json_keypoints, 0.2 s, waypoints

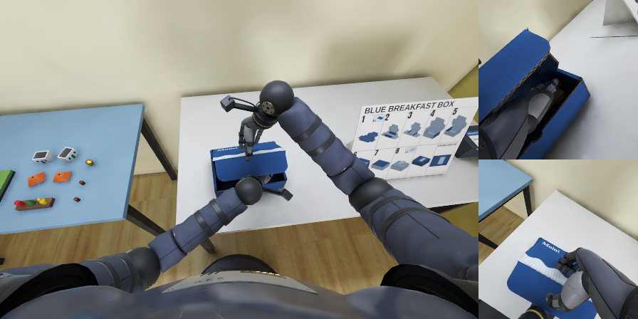R 467 -18 213, -42 14 -89, 90 18 -40, 52, tips 15 13 124, 21 80 126, 4 80 125, -13 80 122, -27 82 109. L 427 -77 34, 0 -8 -100, -98 21 -2, 30, tips 55 -104 74, 27 -144 97, 5 -153 102, -18 -145 97, -40 -123 85. Base. Head 0 58. Camera 118 0 725, 53 0 -85, 0 -100 0
{"right": {"points": [517.6, -35.0, 320.4, 434.1, -24.7, 227.4, 499.2, -11.3, 198.6], "thumb": [15.3, 12.6, 124.5], "index": [20.8, 79.8, 125.6], "middle": [3.9, 80.3, 125.1], "ring": [-12.6, 80.3, 121.6], "little": [-27.1, 82.1, 109.0]}, "left": {"points": [427.4, -67.4, 153.8, 403.1, -72.2, 33.8, 451.5, -82.6, 34.7], "thumb": [55.1, -103.8, 74.1], "index": [27.0, -143.6, 96.9], "middle": [4.6, -153.0, 102.3], "ring": [-18.1, -145.3, 97.4], "little": [-40.2, -123.1, 84.9]}, "base": [0.0, 0.0, 0.000], "head": [0.002, 1.018]}

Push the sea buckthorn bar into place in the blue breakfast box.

{"right": {"points": [517.9, -34.8, 320.2, 437.1, -24.0, 226.1, 496.9, -11.7, 199.6], "thumb": [15.3, 17.3, 124.0], "index": [20.8, 77.6, 125.2], "middle": [4.3, 78.4, 124.7], "ring": [-12.6, 79.9, 121.6], "little": [-27.2, 81.9, 109.0]}, "left": {"points": [435.5, -65.8, 148.6, 411.6, -69.4, 28.5, 460.0, -80.1, 29.4], "thumb": [55.9, -103.4, 74.6], "index": [26.6, -143.1, 97.2], "middle": [4.5, -153.0, 101.9], "little": [-40.3, -123.1, 84.9]}}
